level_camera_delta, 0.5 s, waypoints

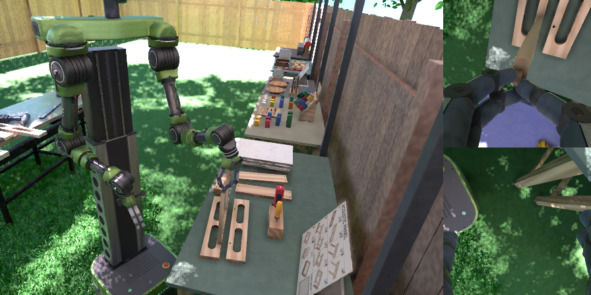R -343 957 1068, 31 94 -16, 48 -29 -83, 126, tips 0 -75 146, 12 74 147, -12 74 147. L 55 739 1060, -21 96 -18, 98 21 -4, 0, tips 0 7 144, 12 -9 146, -12 -1 144. Base. Camera 1867, 3 46 89, 100 -6 0

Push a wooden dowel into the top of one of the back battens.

R501500500500500500500 L500500500500501501500t500503500i500498500m500497500 B500500500
